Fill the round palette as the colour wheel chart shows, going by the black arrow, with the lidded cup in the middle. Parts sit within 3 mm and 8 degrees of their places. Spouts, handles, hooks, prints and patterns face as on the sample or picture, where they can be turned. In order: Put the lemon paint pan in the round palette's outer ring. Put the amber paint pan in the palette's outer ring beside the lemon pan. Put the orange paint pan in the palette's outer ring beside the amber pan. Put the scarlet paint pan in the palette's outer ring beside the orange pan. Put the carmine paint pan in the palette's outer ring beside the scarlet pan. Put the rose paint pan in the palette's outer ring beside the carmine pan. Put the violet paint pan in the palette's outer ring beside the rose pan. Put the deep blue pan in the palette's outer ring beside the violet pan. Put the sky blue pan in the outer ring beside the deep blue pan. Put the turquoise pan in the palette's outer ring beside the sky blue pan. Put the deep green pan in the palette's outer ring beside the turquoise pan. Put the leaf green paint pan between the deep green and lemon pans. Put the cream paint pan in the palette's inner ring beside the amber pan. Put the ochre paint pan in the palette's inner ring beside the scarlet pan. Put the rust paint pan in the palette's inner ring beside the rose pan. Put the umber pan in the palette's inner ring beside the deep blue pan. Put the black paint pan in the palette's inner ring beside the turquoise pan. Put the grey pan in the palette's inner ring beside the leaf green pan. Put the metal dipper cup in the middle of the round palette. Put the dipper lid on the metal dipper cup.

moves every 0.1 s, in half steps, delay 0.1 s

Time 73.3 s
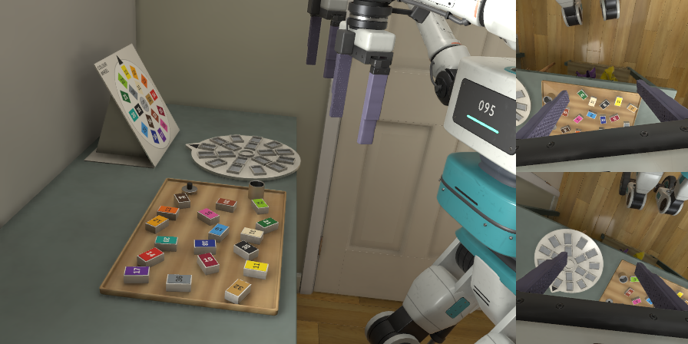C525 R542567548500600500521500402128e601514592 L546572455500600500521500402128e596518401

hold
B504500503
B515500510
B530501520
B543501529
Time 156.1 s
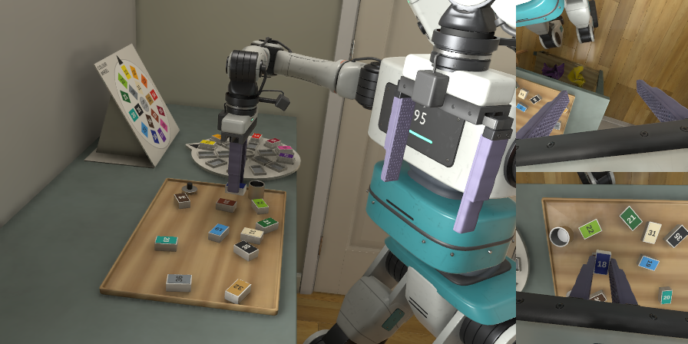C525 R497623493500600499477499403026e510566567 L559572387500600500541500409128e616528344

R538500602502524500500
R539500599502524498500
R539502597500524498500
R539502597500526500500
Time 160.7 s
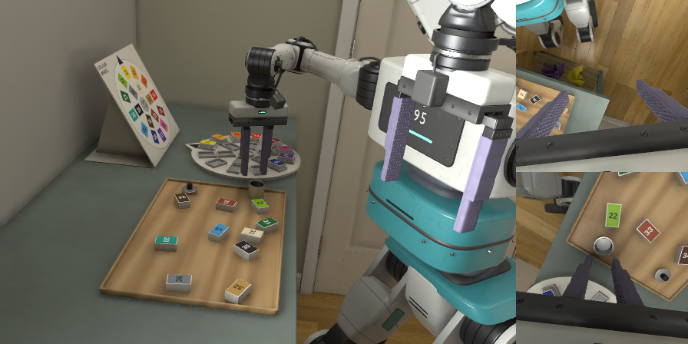C525 R505626514501600500404501472037e531566586 L559572387500600500541500409128e616528344

R464500396498542500500e411494416
R466498396498542500500
R468500396500542502500
R468502396500542502500
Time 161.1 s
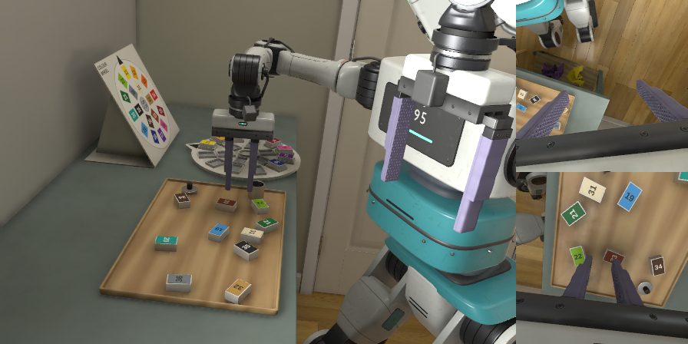C525 R497625491501600500400501504037e510566567 L559572387500600500541500409128e616528344

R471502399498540500500
R476502407498536500500
R480506422498528502500
R485510444498518502500
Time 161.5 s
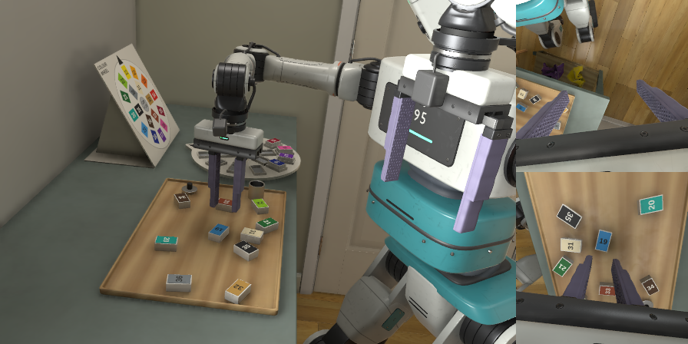C525 R491626469501600501405500532037e499566545 L559572387500600500541500409128e616528344

R491510467498508500500
R496506486498502500500
hold
hold
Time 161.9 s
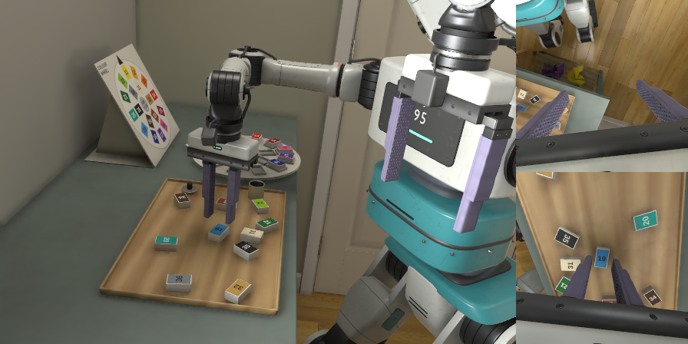C525 R490628463500600500407500538037e496567537 L559572387500600500541500409128e616528344

hold
hold
R500522502
R502544502e501510506
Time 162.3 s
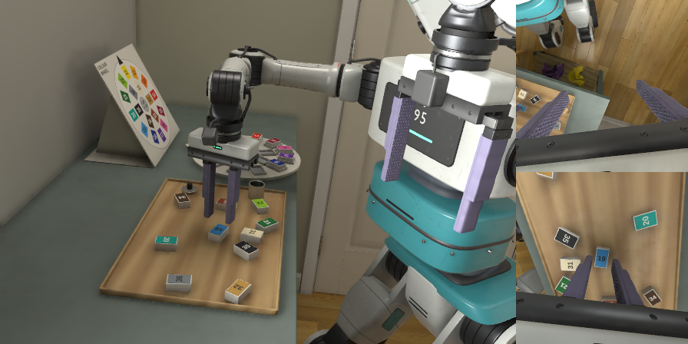C525 R490628463500600500407500538037e497567538 L559572387500600500541500409128e616528344

R502544502e500512502 Le500504500
R500528500
R500514500
hold
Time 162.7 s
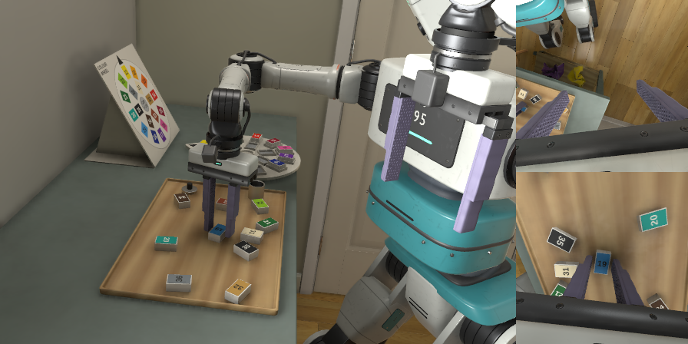C525 R490636463500600500407500538037e497570538 L559572387500600500541500409128e616528344

hold
R500500500500500500485
hold
hold
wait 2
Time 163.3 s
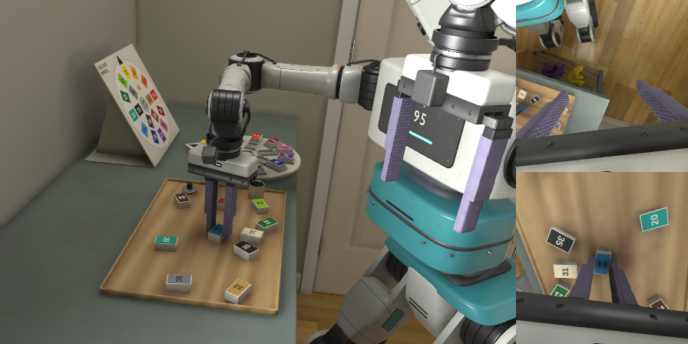C525 R490636463500600500407500538026e497570538 L559572387500600500541500409128e616528344

hold
R500476500500500500496
R501452504
R505442521500494500500
R511448547500488500500
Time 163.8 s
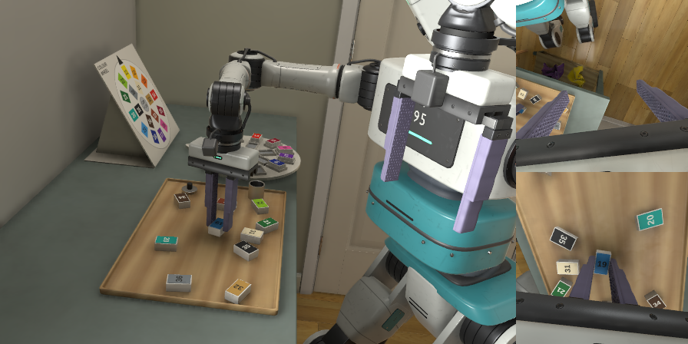C525 R490631464500600500407500538026e497568539 L559572387500600500541500409128e616528344

R517464572500482500500
R522484592502478500500
R523496600502476500500
R523500602502476498500
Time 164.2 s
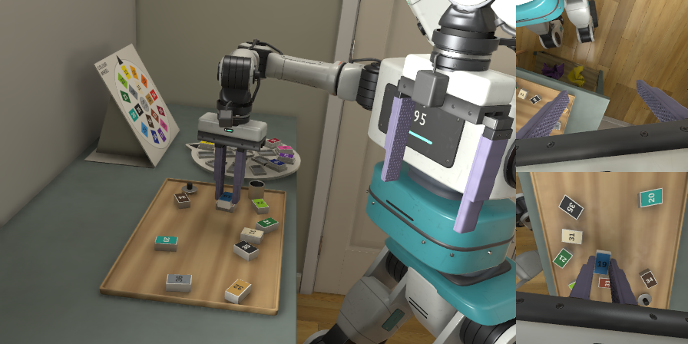C525 R493623478499600499403499525026e502565553 L559572387500600500541500409128e616528344

R523500600502478498500
R523500600502478500500
R523502600502476500500
R523500600500476498500
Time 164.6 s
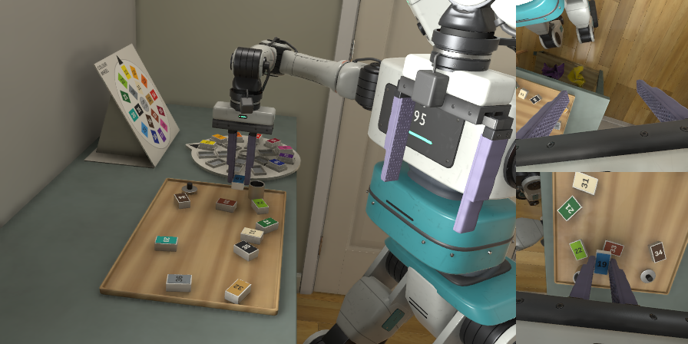C525 R498623501499600500400499508026e515566573 L559572387500600500541500409128e616528344

R523500600500476498500
R523500600502476500500
R523500600502476500500
R523502600502478500500
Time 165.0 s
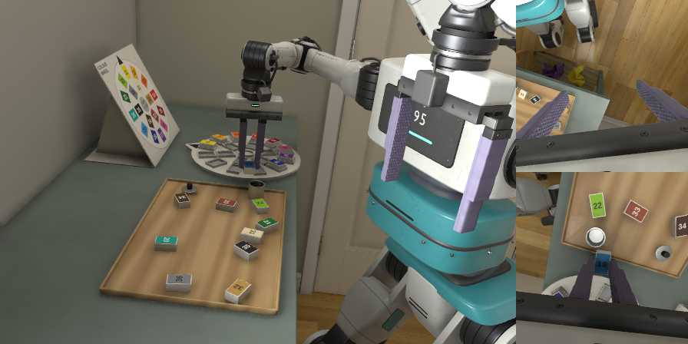C525 R504623523500600499401500489026e537566590 L559572387500600500541500409128e616528344

R522512592502480500500
R518520576502482500500e582504520
R509526549502488500500
R504526526502494500500
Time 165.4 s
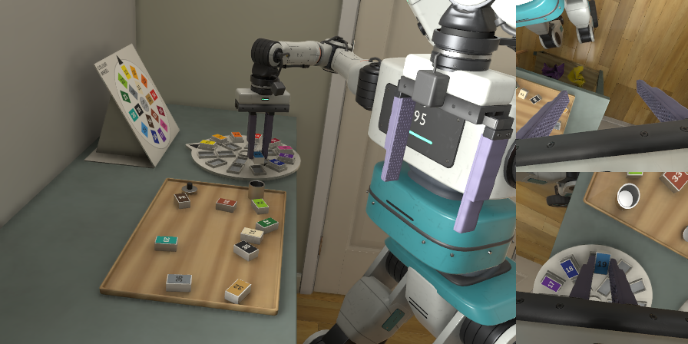C525 R508626542500600499403500474026e560566597 L559572387500600500541500409128e616528344

R501518510
R500506502500498500500
hold
hold
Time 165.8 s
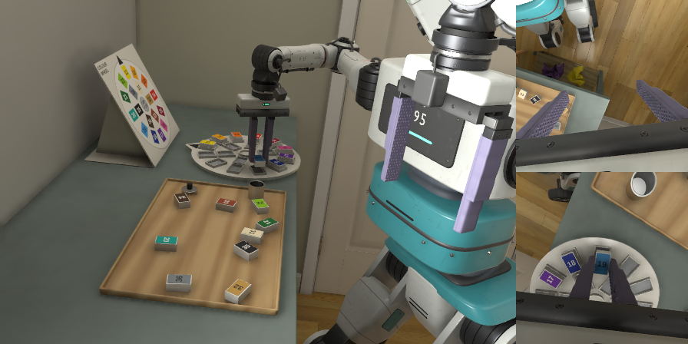C525 R509629546500600500404500471026e563566598 L559572387500600500541500409128e616528344

R500510500
R502522502
R502524502
R500518500
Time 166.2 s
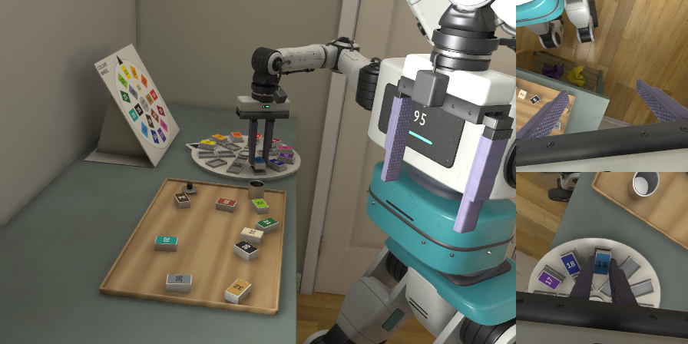C525 R509632546500600500404500471026e564566598 L559572387500600500541500409128e616528344

R500514500
R500510500
hold
hold
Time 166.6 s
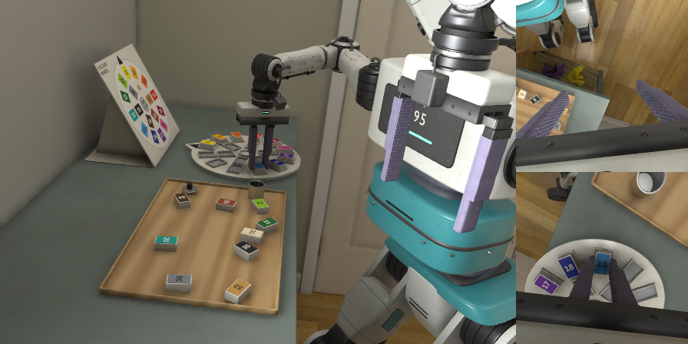C525 R509635546500600500404500471026e564565598 L559572387500600500541500409128e616528344

R500502500500500500511
hold
hold
hold
R500496498
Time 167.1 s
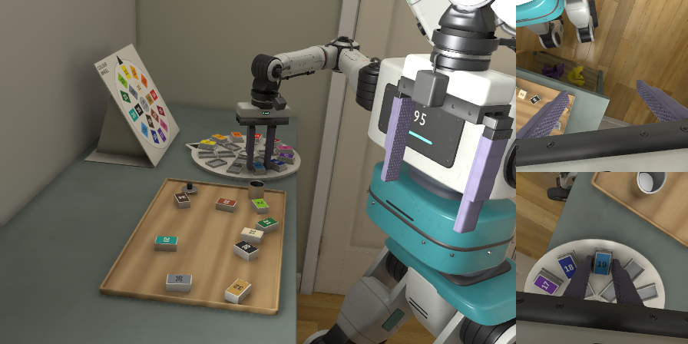C525 R509635546500600500404500471037e564565598 L559572387500600500541500409128e616528344

R497476496
R494456487500498500500
R482456462500490500500
R470468436500480500500
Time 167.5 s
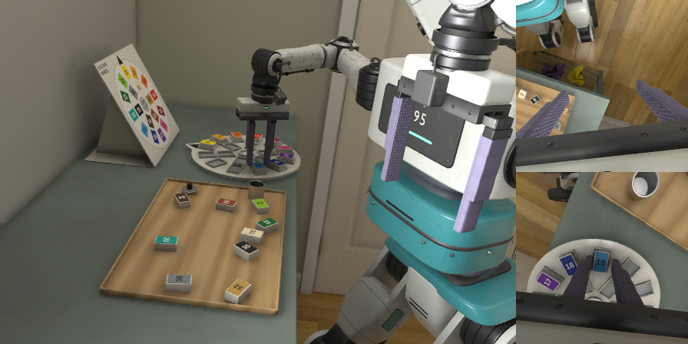C525 R509630545500600500405500470037e562566597 L559572387500600500541500409128e616528344

R461482417500470500500
R458494407500462500500
R455500404500460500500
R455500404500460500500e396500439
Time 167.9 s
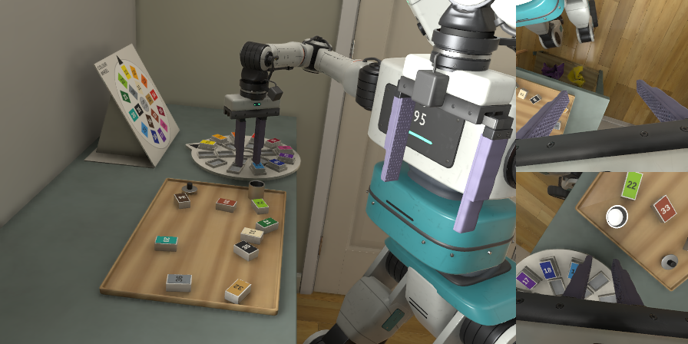C525 R501626528500600500413500451037e540566591 L559572387500600500541500409128e616528344

R457500403498460500500e405494433 Le502494500
R457500403498460500500e416494428
R455500404498460502500
R455500404498460502500
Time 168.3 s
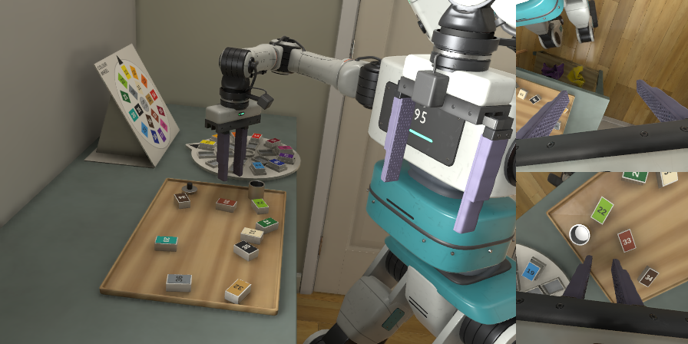C525 R491626506501600500432501427037e518566576 L559572387500600500541500409128e616527344

R457500403498460500500
R457500403500460500500
R455500404500460502500
R455500404498460502500
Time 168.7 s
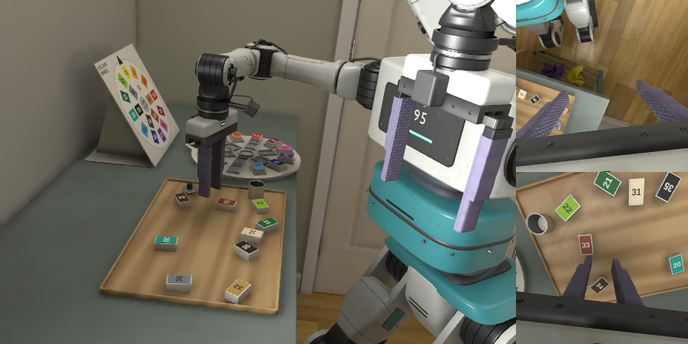C525 R481626485501600500458501409037e503566556 L559572387500600500541500409128e616527344

R455500406498460502500
R456502408498460502500
R459502413498464502500
R464504422498472502500
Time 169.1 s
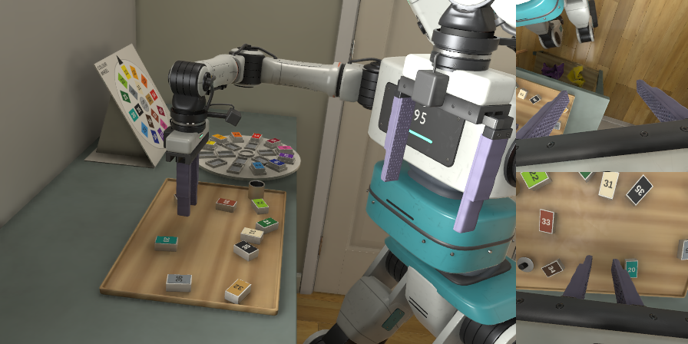C525 R472626464501600500487501401037e496566534 L559572387500600500541500409128e616527344

R473508443498482502500
R480512465498490502500
R489508483
R495502497500498500500
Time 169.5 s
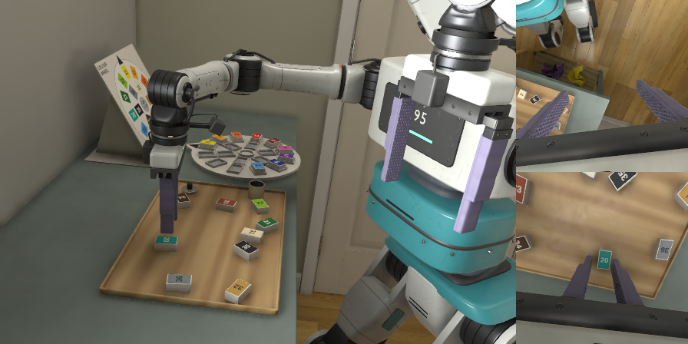C525 R466627451500600500503500400037e495566520 L559572387500600500541500409128e616527344

hold
R500500500
R500504500
R500524500
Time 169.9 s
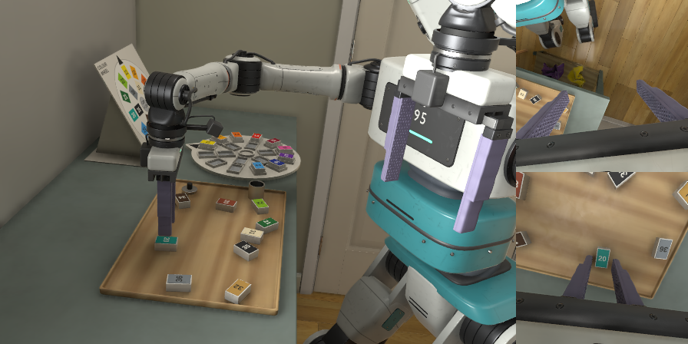C525 R465628450500600500504500400037e495566519 L559572387500600500541500409128e616527344

R498542498
R498540498
R500528500
R500514500
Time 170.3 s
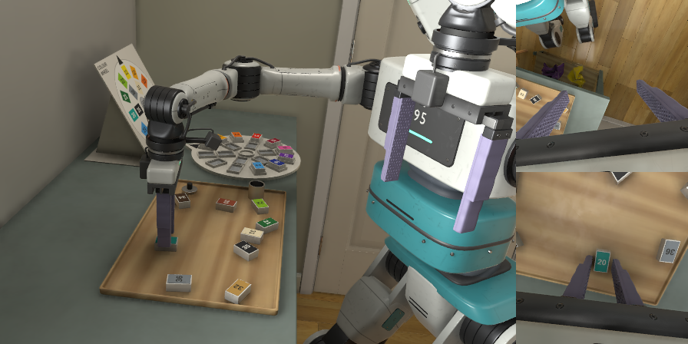C525 R465635450501600500504500400037e495570518 L559572387500600500541500409128e616527344

hold
hold
R500500500500500500485
hold
hold
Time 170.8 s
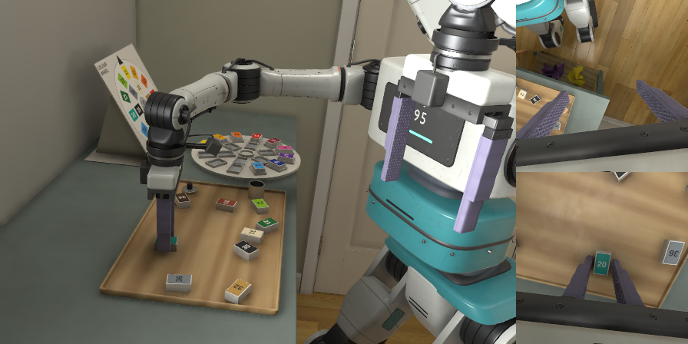C525 R465636450500600500504500400037e495571519 L559572387500600500541500409128e616527344

hold
hold
hold
R500500500500500500496
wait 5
R500476500
R501450504500504500500
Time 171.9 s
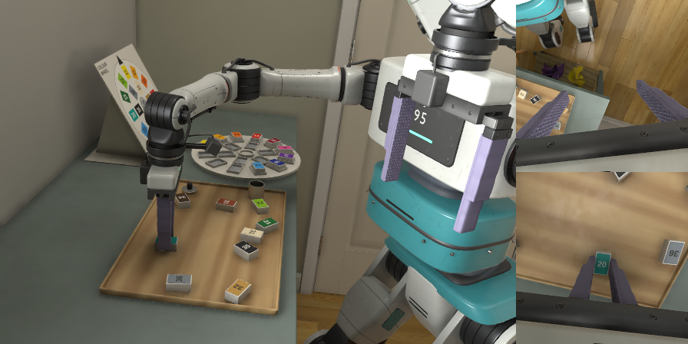C525 R465636450500600500504500400026e495571519 L559572387500600500541500409128e616527344

R508440523498516500500
R516448550500528500500
R522466578500542500500e506478578
R528486595500552498500
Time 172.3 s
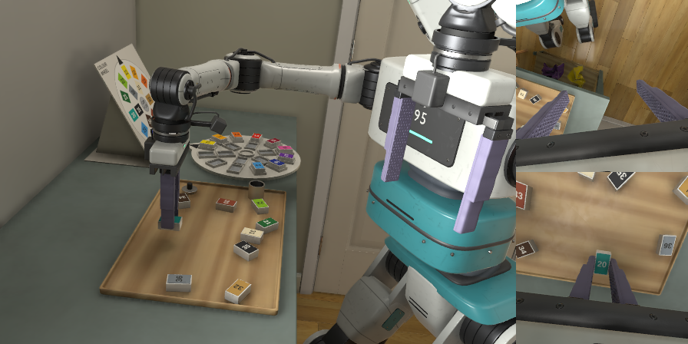C525 R467625455499600500493499400026e495566525 L559572387500600500541500409128e616527344

R531496600500556498500
R532500602502556498500
R532502602502556498500
R532502602502556498500
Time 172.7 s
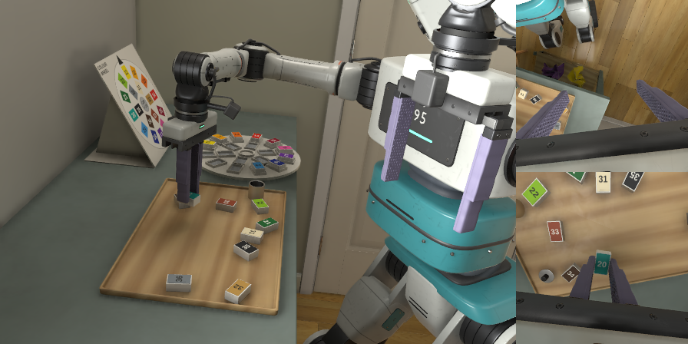C525 R473623477499600499453499412026e499565547 L559572387500600500541500409128e616527344

R532500602502556498500
R532500602500556498500
R532502602500556500500
R532500602502556500500
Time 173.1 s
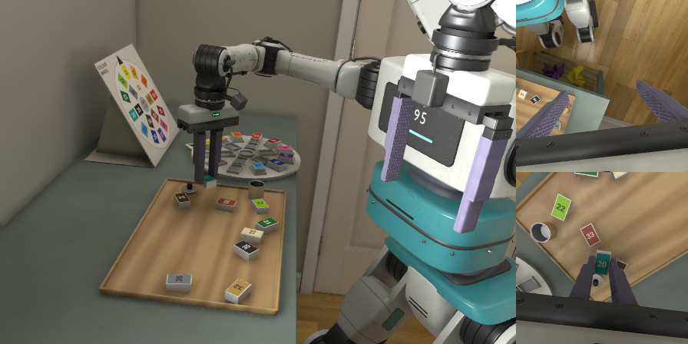C525 R480623499499600499421499439026e511566568 L559572387500600500541500409128e616527344

R532500602502556498500
R532500602502556498500
R532500602502556498500
R529502601500556500500
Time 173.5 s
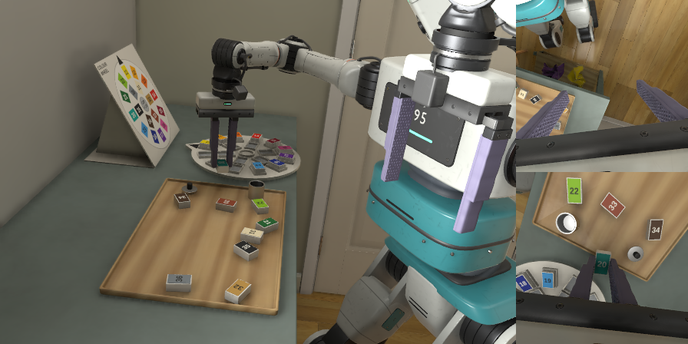C525 R487623522499600500402499478026e528566584 L559572387500600500541500409128e616527344

R526510591500550500500
R524518577502540500500
R516526550502526500500
R508528525500514500500
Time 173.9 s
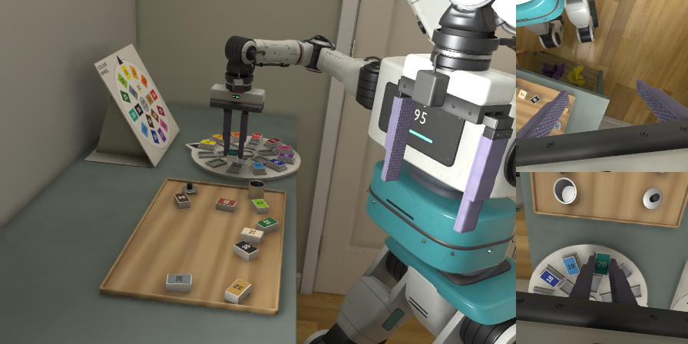C525 R493625542500600500401500516026e547566594 L559572387500600500541500409128e616527344

R501520510500506500500
R501506504
R500500500
hold
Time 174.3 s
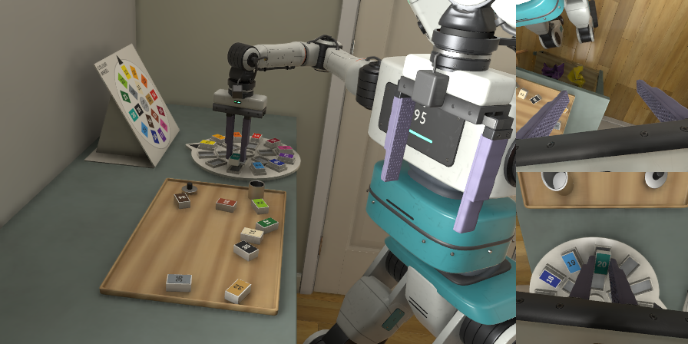C525 R494629546500600500403500523026e551565595 L559572387500600500541500409128e616527344

hold
hold
R500510500e498506502
R502520500e500506500
R502522500e500504500
